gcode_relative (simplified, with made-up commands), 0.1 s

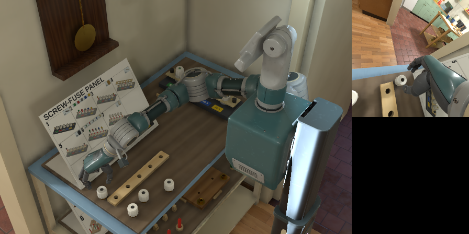R 485 286 82, -1 0 -100, 64 77 0, 47, tips 14 16 125, 24 78 125, 7 78 125, -10 40 66, -22 39 60. Base. Camera -354 931 1309, 46 -58 -67, -79 -62 0

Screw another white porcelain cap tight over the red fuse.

G91 G1 X0.2 Y-0.6 Z-1.3
